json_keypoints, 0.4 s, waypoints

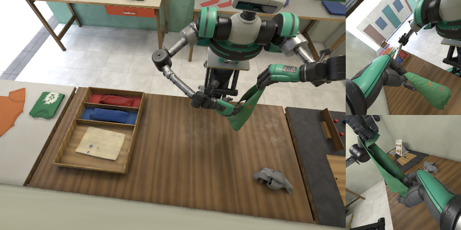R 411 -17 289, -65 60 -46, 68 73 -1, 28, tips 15 25 124, 21 68 125, 4 69 125, -12 69 121, -27 71 109. L 421 37 458, -8 -21 -98, 37 90 -22, 0, tips 13 -40 125, 21 -47 125, 6 -49 126, -12 -47 122, -27 -48 110. Base. Camera 889 -288 962, -47 -5 -88, -12 99 1
{"right": {"points": [489.7, -89.4, 344.5, 394.7, -35.2, 289.5, 427.6, 0.3, 289.0], "thumb": [15.0, 24.9, 124.4], "index": [21.1, 68.1, 125.5], "middle": [4.0, 68.5, 125.5], "ring": [-12.4, 69.0, 121.4], "little": [-27.5, 70.9, 109.1]}, "left": {"points": [430.4, 62.0, 575.3, 425.0, 46.4, 456.0, 417.7, 28.3, 460.4], "thumb": [13.1, -40.2, 124.6], "index": [21.0, -47.0, 124.6], "middle": [5.6, -49.2, 125.9], "ring": [-12.2, -46.8, 122.0], "little": [-27.1, -48.5, 109.5]}, "base": [0.0, 0.0, 0.000]}

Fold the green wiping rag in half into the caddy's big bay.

{"right": {"points": [489.8, -89.2, 345.1, 394.8, -35.0, 290.2, 427.6, 0.5, 289.8], "thumb": [15.4, 25.2, 125.0], "index": [21.1, 68.2, 125.8], "middle": [4.0, 68.7, 125.5], "ring": [-12.4, 68.9, 121.4], "little": [-27.0, 71.3, 109.1]}, "left": {"points": [430.3, 62.1, 575.4, 424.9, 46.5, 456.1, 417.5, 28.4, 460.5], "thumb": [19.2, -73.4, 107.4], "index": [18.9, -30.5, 116.2], "middle": [4.9, -38.0, 120.1], "ring": [-12.2, -46.7, 122.0]}, "base": [0.0, -0.1, 0.000]}
